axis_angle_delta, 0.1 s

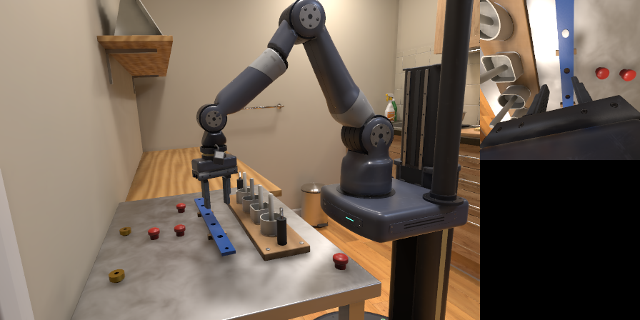R 513 -20 78, 0 -2 -100, 97 25 0, 47. Base. Camera 644 725 342, -26 -95 -20, -96 27 -6

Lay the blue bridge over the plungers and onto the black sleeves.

position: 1.7 -2.4 -1.5; rotation: 0.09 -0.02 -1.00 10.9
base: 0.0 0.0 0.0
